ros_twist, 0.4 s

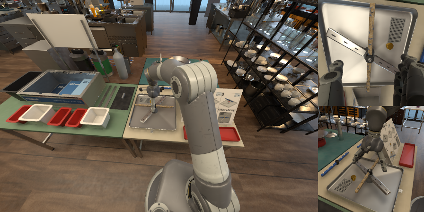R 556 391 136, 8 2 -100, 97 23 9, 152, tips 0 -92 177, 30 91 178, 0 90 179, -30 89 181. Base. Camera 13 180 789, 60 19 -78, 30 -95 0

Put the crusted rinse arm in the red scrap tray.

twist: {linear: {x: 0.000, y: 0.001, z: -0.010}, angular: {x: 0.00, y: 0.00, z: 0.00}}
gripper: {position: 0.135}
thumb: {thumb_x: 0.000, thumb_y: 0.035, thumb_z: -0.001}
index: {index_x: 0.000, index_y: -0.039, index_z: -0.001}
middle: {middle_x: 0.000, middle_y: -0.038, middle_z: -0.001}
ring: {ring_x: 0.000, ring_y: -0.042, ring_z: 0.003}
cmd_vel: {linear: {x: 0.000, y: 0.000}, angular: {z: 0.000}}
